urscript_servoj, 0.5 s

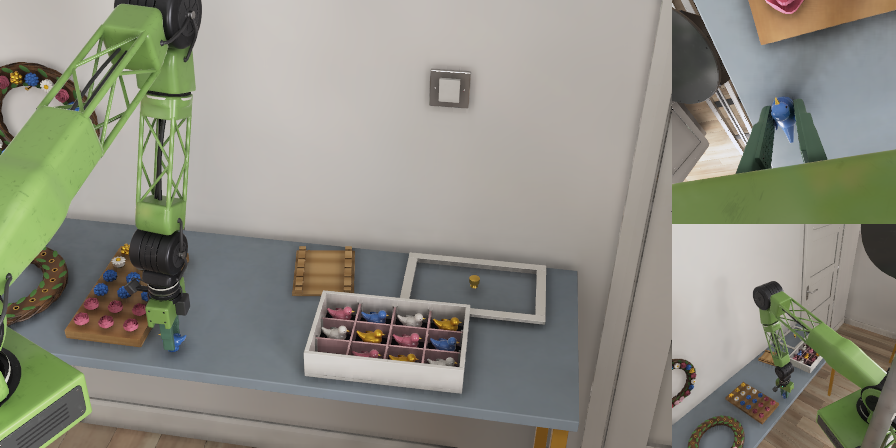R joints -17 69 131 0 -19 79, 585 161 17, -1 0 -100, 88 47 0, 25. Torso joints 881. Base. Camera -399 -1047 1339, 65 51 -56, 61 -80 -2
servoj([-0.2975, 1.2002, 2.2831, -0.0063, -0.3375, 1.3857])
rq_move(193)
set_torso([0.881])
set_base([0.000, 0.000, 0.0000])

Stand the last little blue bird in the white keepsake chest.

servoj([-0.2651, 1.0726, 2.3353, -0.0061, -0.2646, 1.1856])
rq_move(209)
set_base([0.000, 0.000, 0.0003])
